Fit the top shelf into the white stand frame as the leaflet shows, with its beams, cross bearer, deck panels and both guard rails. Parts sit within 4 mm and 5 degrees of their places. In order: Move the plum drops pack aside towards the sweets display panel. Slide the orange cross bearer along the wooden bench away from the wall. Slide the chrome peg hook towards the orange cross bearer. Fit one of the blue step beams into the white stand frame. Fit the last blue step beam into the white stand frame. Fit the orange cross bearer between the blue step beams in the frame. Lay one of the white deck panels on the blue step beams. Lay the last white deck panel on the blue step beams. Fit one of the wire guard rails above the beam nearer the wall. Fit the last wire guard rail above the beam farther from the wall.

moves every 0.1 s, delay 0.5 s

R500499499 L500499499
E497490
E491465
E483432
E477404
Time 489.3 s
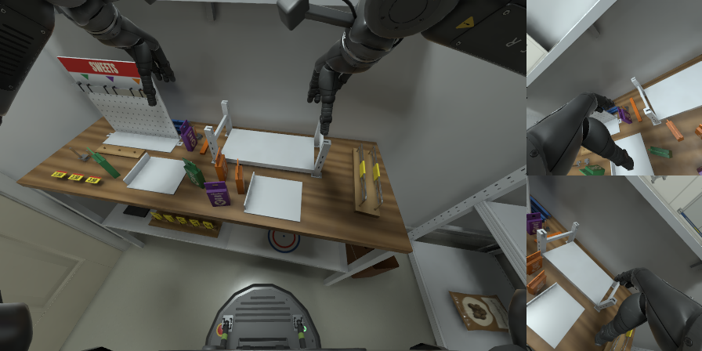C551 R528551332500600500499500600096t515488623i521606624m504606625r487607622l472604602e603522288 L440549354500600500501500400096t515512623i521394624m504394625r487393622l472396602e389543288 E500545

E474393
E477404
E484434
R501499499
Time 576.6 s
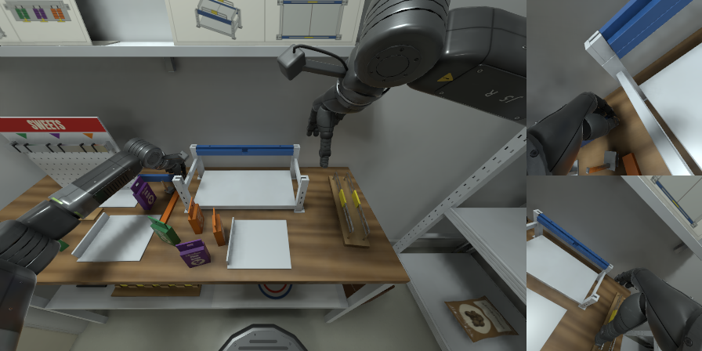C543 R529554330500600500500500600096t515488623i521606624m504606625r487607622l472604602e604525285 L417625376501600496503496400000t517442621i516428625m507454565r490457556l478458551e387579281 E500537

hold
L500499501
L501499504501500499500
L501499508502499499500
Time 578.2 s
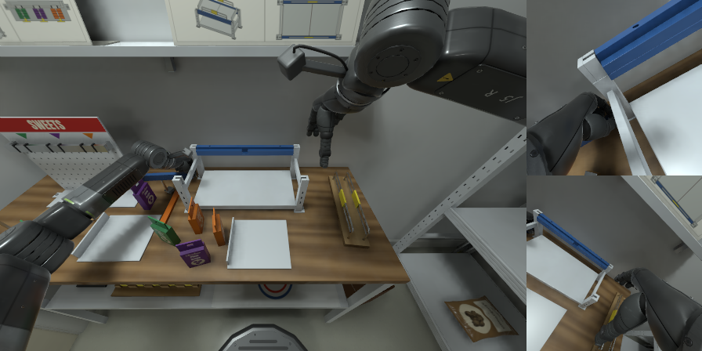C543 R529554330500600500500500600096t515488623i521606624m504606625r487607622l472604602e604525285 L427625381516599501503500400000t518444621i515426625m506454565r490457556l478458551e391582282 E500537

L490479498499500508500t499531502i500483500m500501504
L486479497499499512500t499525501i500486499r500500504l501501503
L483480497499499514500m500500502r500500502
L485484497499500512500t500507500i500498500r500500502l500501502
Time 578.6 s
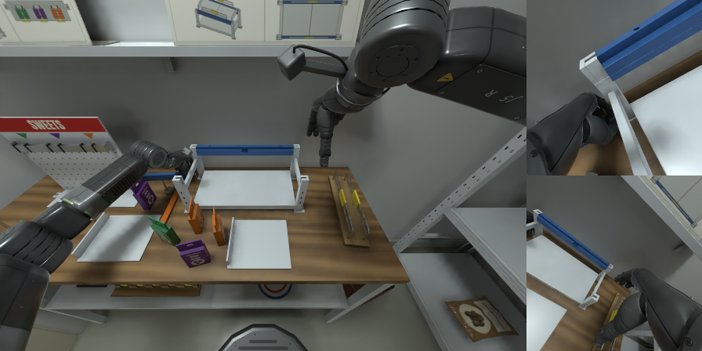C543 R529554330500600500500500600096t515488623i521606624m504606625r487607622l472604602e604525285 L426624381516599501503501400002t517454621i515420625m506454567r490458558l478459552e390582282 E500537

L489489497499500509500i500501501l500500502
L495494498500500505500i500502501
Li500504501
Li500504501
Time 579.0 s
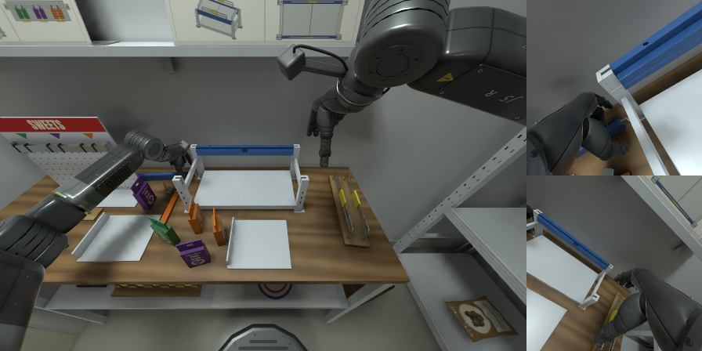C543 R529554330500600500500500600096t515488623i521606624m504606625r487607622l472604602e604525285 L422617381506600500503500400052t515493625i515397625m506456573r490460564l479461556e390578283 E500537

Li500504501
Li500504500
Li500504500
Li500503500
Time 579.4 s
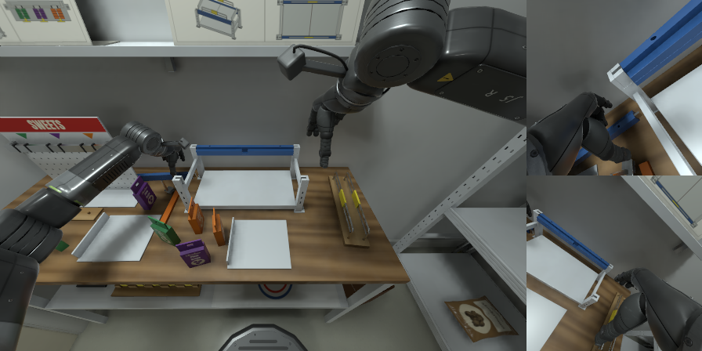C543 R529554330500600500500500600096t515488623i521606624m504606625r487607622l472604602e604525285 L417613380493600499503500400059t515500625i515396624m506456574r490460566l479461559e389574284 E500537

Lt500501500i500501500m500500502
Lt500504500i502496500m499497518r500502509l501501503
Lt500508499i504492499m498484538r498493535l501501521
Lt500510498i505492499m498452545r495462553l498482544
Li504494499m499442531r496438543l493447542
Lm500457511r497448520l490438520
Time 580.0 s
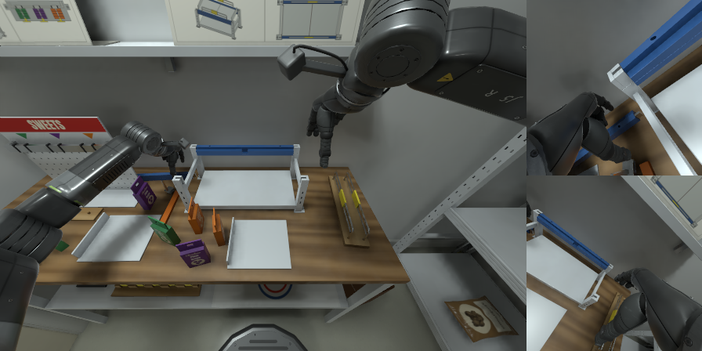C543 R529554330500600500500500600096t515488623i521606624m504606625r487607622l472604602e604525285 L417612380493600500503500400055t515501625i515405626m506456574r490460566l479461559e389574284 E500537

Lm500480500r502473502l495459500
Lr502487498l500482495
Lr502492498
Lm500499500
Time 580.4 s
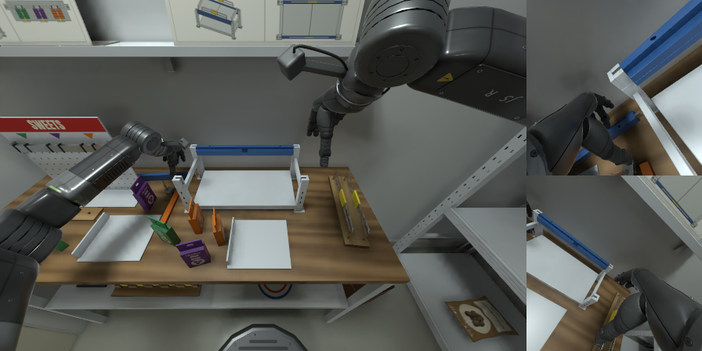C543 R529554330500600500500500600096t515488623i521606624m504606625r487607622l472604602e604525285 L417613380493600500503500400075t515508624i519398625m504439614r488452604l480462584e389574284 E500537

Ll500497498
hold
hold
Ll500500501
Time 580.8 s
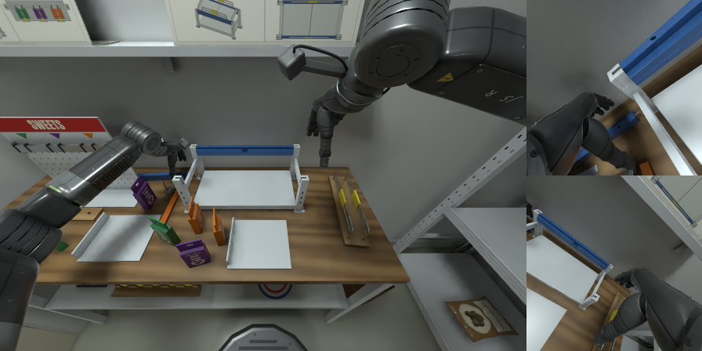C543 R529554330500600500500500600096t515488623i521606624m504606625r487607622l472604602e604525285 L417613380493600500503500400096t515512623i521394624m504395625r487398623l471401605e389574284 E500537

hold
Ll499500500
Ll500499499
hold
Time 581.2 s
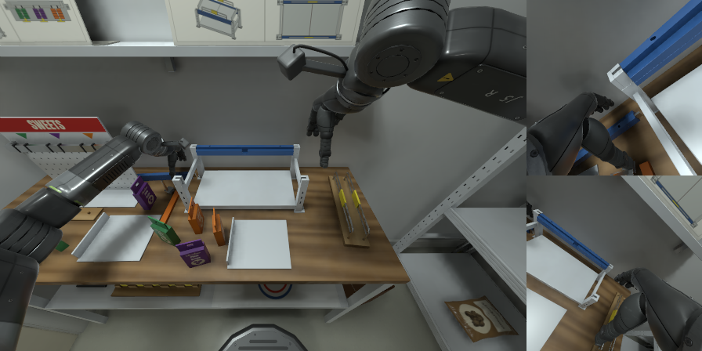C543 R529554330500600500500500600096t515488623i521606624m504606625r487607622l472604602e604525285 L417613380493600500503500400096t515512623i521394624m504394625r488393622l472397602e389574284 E500537

hold
hold
hold
hold
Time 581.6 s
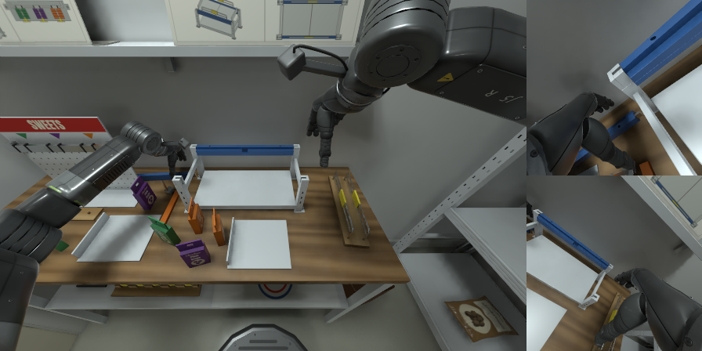C543 R529554330500600500500500600096t515488623i521606624m504606625r487607622l472604602e604525285 L417613380493600500503500400096t515512623i521394624m504394625r488393622l472398603e389574284 E500537

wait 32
Ll499498499
hold
hold
hold
hold
hold
hold
hold
hold
